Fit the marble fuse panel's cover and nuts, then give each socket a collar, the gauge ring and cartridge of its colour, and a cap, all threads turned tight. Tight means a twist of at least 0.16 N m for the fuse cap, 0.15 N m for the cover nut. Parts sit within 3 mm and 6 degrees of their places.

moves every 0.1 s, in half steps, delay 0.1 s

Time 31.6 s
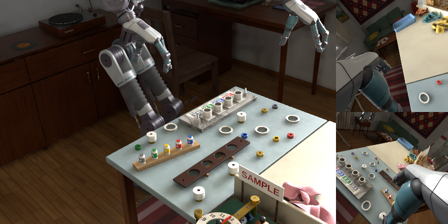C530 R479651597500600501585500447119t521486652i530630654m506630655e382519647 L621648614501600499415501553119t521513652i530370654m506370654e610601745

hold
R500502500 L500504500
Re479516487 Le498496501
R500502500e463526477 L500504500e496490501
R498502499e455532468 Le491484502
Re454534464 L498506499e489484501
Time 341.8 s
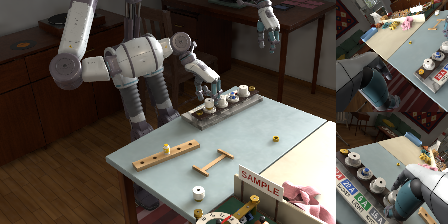C530 R531702615500600500581500441030t522525654i522597656m509554593e398656597 L603674676499600500460500592032t521479653i522406654m509446592e605602814

R452500461502500501500i500488499e450460485
R489500463i501490499e484474485
R545500464i500498500
R572502484i500501500
R564502510
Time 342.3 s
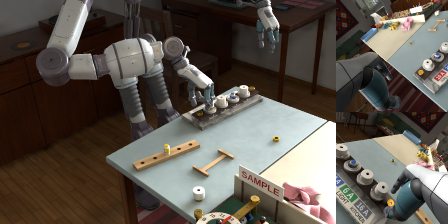C530 R526702605500600500581500441025t522525654i522588655m509554593e392650594 L602674676500600500460500592032t521479653i522406654m509446592e604602814

R547500531i500502500
R544498538
R547498541t509508500
R548498539t512515500e552524512
R517500537t507518499e519512508
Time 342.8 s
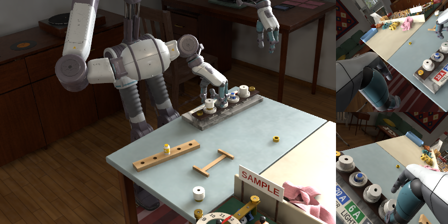C530 R539703611499600501581501442038t518514654i522590655m509554593e407658597 L602674676500600500460500592032t521479653i522406654m509446592e605602814

R459504534t502509499e465500505
R428502516t499500500e432486501
R432500489t497496500e435476494
R451496468e445468489
R455504463e445468489
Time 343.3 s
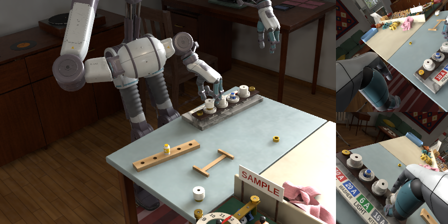C530 R532702616500600500581500441025t523528653i523592655m509554593e400657597 L603674676500600499460500592032t521479653i522406654m509446592e605601814

R453504462i499489499e445466489
R455504463i500486499e451466491
R488500464i501489499
R542498464i500498500
R571504483i500502500
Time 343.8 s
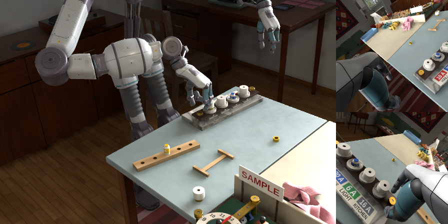C530 R523703606500600500581500441025t522526653i522588654m509554593e389649594 L602674676500600500460500592032t521479653i522406654m509446592e605601814

R566502510
R550500530
R544498538e553526507
R546498542t510507500
R548498542t513515500
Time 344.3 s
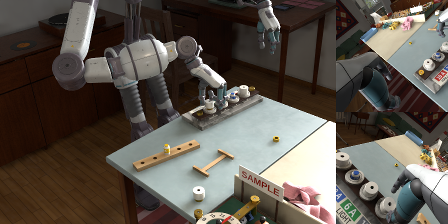C530 R537703609499600500581501441038t511514653i522590655m509554593e404656595 L602674675499600500460500592032t521479653i522406654m509446592e605602814

R519500536t510518499
R461504535t503509500
R426502518t499500500
R432498489t497497500e435472491
R450498467t497496500e445464486
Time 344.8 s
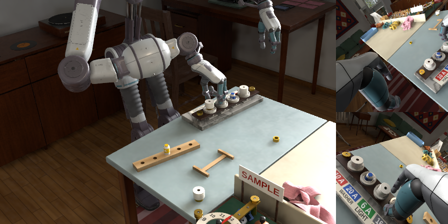C530 R536703618499600500581501441022t525530653i522590655m509554593e404659598 L603675676499600500460500592032t521479653i522406654m509446592e605602814

R456502462i499498500e446464487
R453504462i499490499e445464489
R453502462i500487499
R486500463i500489499
R542500464i500498500
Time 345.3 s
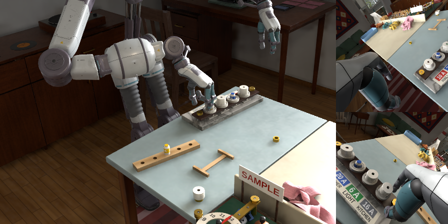C530 R523703608499600500581500441027t522526653i522591655m509554593e389650595 L603675676499600500460500592032t521479653i522406654m509446592e605602814

R572502484i500501500
R567502513i500503500
R549500532e555526506
R542498537e553524507
R547498541t509508500e555528511
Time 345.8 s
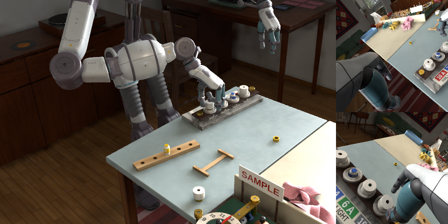C530 R536704607499600500581501441033t514519653i522590654m509554593e402655595 L603675675499600500460500592032t521479653i522406654m509446592e605602814

R548498539t511515500
R518500535t507517499
R459504534t502508499
R426502518t498500500
R432500489t497497500
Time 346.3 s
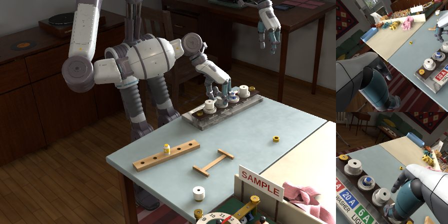C530 R540704617499600500581501441023t524529653i522590654m509554593e407660598 L604675676499600500460500592032t521479653i522406654m509446592e605602814

R451498468t498496501e447466486
R457502460e449462484
R455504461i499489499e446462487
R454502465i500486499
R485498475i500489499
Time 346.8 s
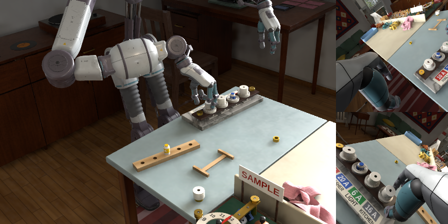C530 R526704610500600500581500441029t522525653i522596655m509554593e392652595 L603675676499600500460500592032t521479653i522406654m509446592e605602814

R540498489i500498500
R566500507i500502501
R554502523
R525500523i500502500
hold
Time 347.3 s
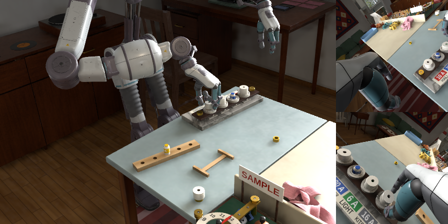C530 R532704609499600500581501441026t522525653i522589655m509554593e398654595 L603675676499600500460500592032t521479653i522406654m509446592e605602814

R495498503
hold
hold
hold
hold
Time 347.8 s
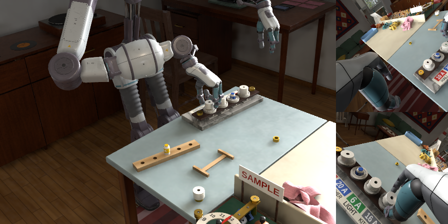C530 R533704611500600500581500441026t522525653i522590655m509554593e399655596 L603674676500600500460500592032t521479653i522406654m509446592e604602814

R502502501
hold
hold
hold
R506502531
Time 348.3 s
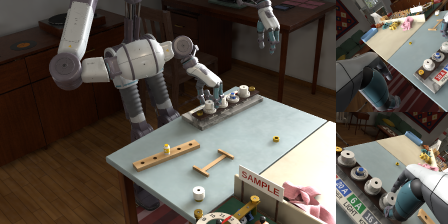C530 R533704611500600500581500441026t522525653i522590655m509554593e400656596 L603674676499600500460500592032t521479653i522406654m509446592e605602814

R507502552e518520512
R491502526498500499500e496504505
R473498483e465480492
R457500465e449470490
R449502461e445466489
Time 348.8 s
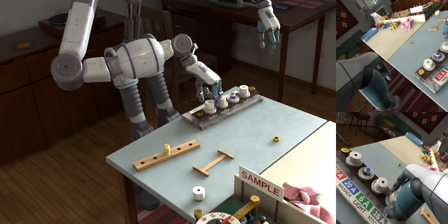C530 R532704616500600500581499441028t522525653i523594655m509554593e399656597 L603674676499600500460500592032t521479653i522406654m509446592e605602814

R451502462i499490500e446464490
R465500464i500489499e461470491
R516498464e509494492
R564504472i500500499e558518493
R573500495i500502500
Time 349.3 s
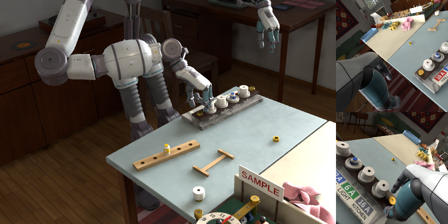C530 R524704606500600500581500441026t522525653i522588654m509554593e390650595 L602674676500600500460500592032t521479653i522406654m509446592e605602814

R555500521
R543500535
R544498541t506505500
R548498542t511512500
R541500536t512518499
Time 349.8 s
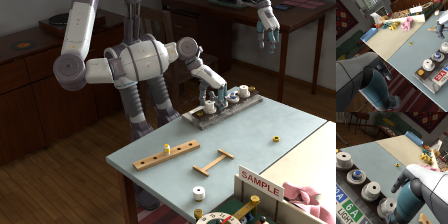C530 R538705610499600500581500441040t513512653i522590654m509554593e405657596 L602674676500600500460500592032t521479653i522406654m509446592e605602814

R492502519500502500500t506516498e490502502
R442502502t501504499e441480493
R437498482t497498500e436474489
R462498474501494498500t497496501
R487502481500468500500t498497501
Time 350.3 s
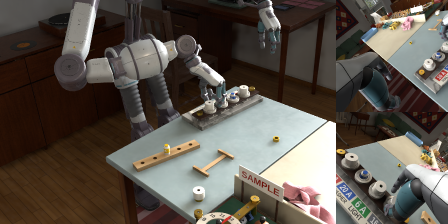C530 R535704613500600500581500441023t524529652i522590654m509554593e402657596 L603674676499600500460500592032t521479653i522406654m509446592e605602814

R502500491500440500500
R504500498502426501500t499499500
R501500498503426500500
R500498497501454498500
R498496499501484498500
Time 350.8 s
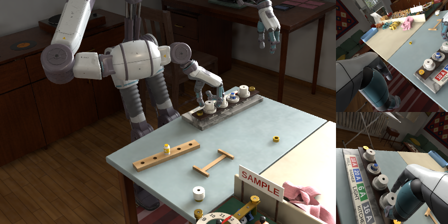C530 R533705611499600499599500487026t522526653i522590654m509554593e396643588 L603675676499600500460500592032t521479653i522406654m509446592e605602814

hold
hold
R503500500t500502500i500499500
R503502500t500505500i500496500
hold
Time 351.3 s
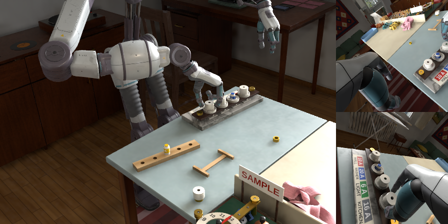C530 R533704611500600500600500494026t521526653i522590654m509554593e395641587 L603674676499600500460500592032t521479653i522406654m509446592e605602814

Rt500504500i500496500
Rt500499500i500496500
hold
Ri500496500
Ri500496500
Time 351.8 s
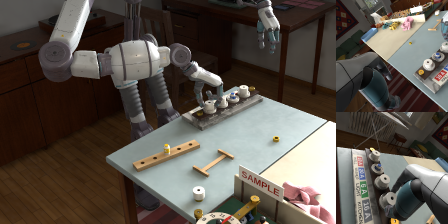C530 R533705611500600500600500494022t521527653i523584655m509554593e396641587 L603674676499600500460500592032t521479653i522406654m509446592e605602814

hold
Rt501509499i501493499m500500499
Rt501516497i502488496m500499496
R499500502500502500500t501512498i502490497
R499500502500522500500t501513497i502488497m500500496e499512507
R499500502500544500500i502487497m500500496
R499500502500554500500t502516497i502485496m500500496
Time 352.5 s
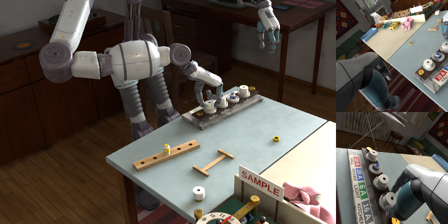C530 R533705611500600500599500483018t520530653i523582654m509554588e396642587 L603675676499600500460500592032t521479653i522406654m509446592e605602814

R500500503500556500500t503518496i502482495m500500496
R500500503500558500500t504520495i503480494m500500496
R500500503498558499500t505523494i504477493m500500496
R500500503497558500500t506525493i504475492m500500496e536550535
R500500503499558502500t507526493m500501497
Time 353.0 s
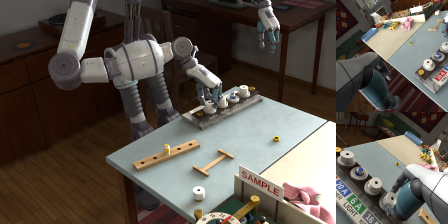C530 R533705611501600501577500437017t518531653i524581654m509554582e399656596 L603674676499600500460500592032t521479653i522406654m509446592e605602814

R500500503499558502500t508525494m500501498
R499500502499554502500t510526493i503476492m500502498
R499500502499542502500
R500500500500496500500t513526493
hold
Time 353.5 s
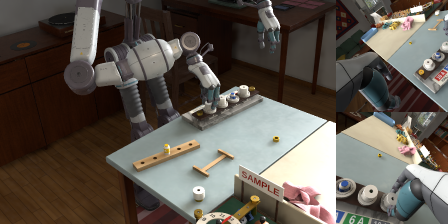C530 R533705611501600501545500411017t514531652i523581654m509556579e409667605 L603675676499600500460500592032t521479653i522406654m509446592e605602814

hold
hold
hold
R500500503500514500500
R499500502500526500500
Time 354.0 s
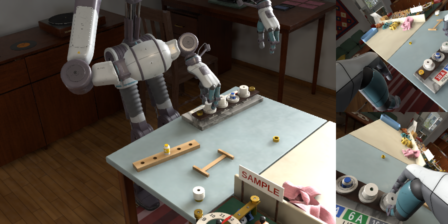C530 R533705611501600501552500414018t518530653i523581654m509556578e407665604 L603674676499600500460500592032t521479653i522406654m509446592e605602814

R499500502500530500500t512526493i504477492e529522518
R500500503500530500500
R500500500500490500500
Rt515526493
hold
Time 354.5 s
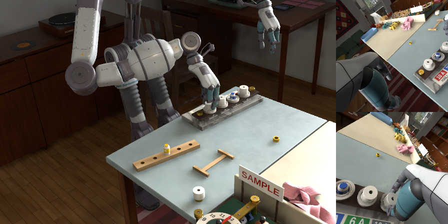C530 R533705611501600501545500411018t519530653i524580654m509556578e410668606 L603674676499600500460500592032t521479653i522406654m509446592e605602814

hold
R502500501
Rt507515497i501487497
R502498501t501501500i500499500
R502494501t500499500i500501500
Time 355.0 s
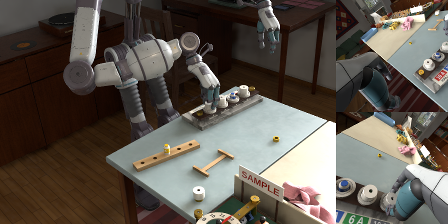C530 R533705611502600501545500411018t519530653i524581655m509556578e409667605 L603674676499600500460500592032t521479653i522406654m509446592e605602814

R500488500
R500478497t501499500i500500499
R499466489
R496464471t501496500i500504500
R491474438500498500500t501493500i499509501m500499506
